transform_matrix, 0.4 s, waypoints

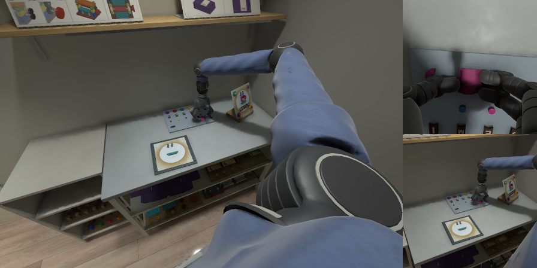R 768 -643 820, -1 0 -100, 33 94 0, 29, tips 0 -27 158, 15 24 161, -15 25 160. Camera 119 -64 1494, 54 -48 -69, -66 -75 0
matrix: -0.943 0.332 -0.008 0.768 0.332 0.943 0.005 -0.643 0.009 0.002 -1.000 0.820; gripper: 0.029; thumb: 0.000 -0.027 0.158; index: 0.015 0.024 0.161; middle: -0.015 0.025 0.160

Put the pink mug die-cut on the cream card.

matrix: -0.946 0.323 -0.007 0.757 0.323 0.946 0.004 -0.600 0.008 0.001 -1.000 0.852; gripper: 0.027; thumb: 0.000 -0.026 0.158; index: 0.015 0.023 0.160; middle: -0.015 0.024 0.159
